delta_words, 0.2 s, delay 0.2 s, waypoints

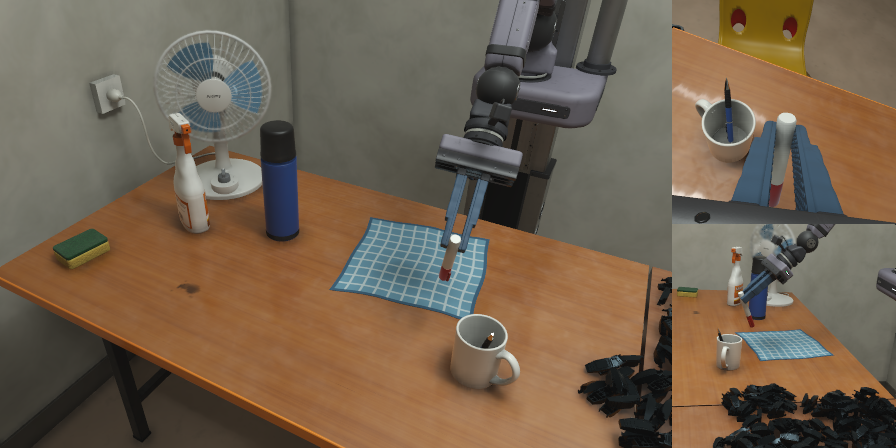R 192 497 695, -30 69 -66, -94 -10 32, 16. Camera 707, 0 56 83, 100 -1 0

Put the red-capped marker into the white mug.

R right 20 up 20 near 58 tipnear 10 ccw 1 tipleft 1 close 16
